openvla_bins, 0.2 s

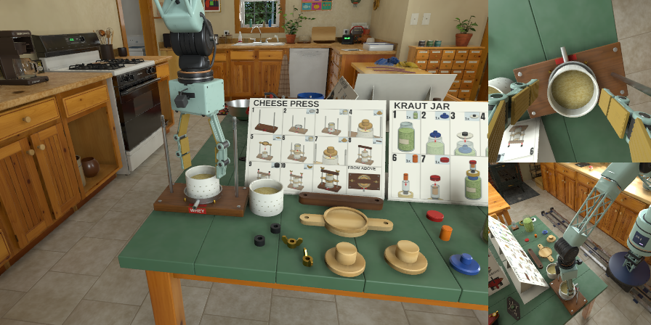R -117 9 897, 2 91 41, -86 -20 48, 111. Base. Camera 491, -2 -91 -40

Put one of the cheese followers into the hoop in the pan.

141 116 107 129 129 128 161 128 128 128
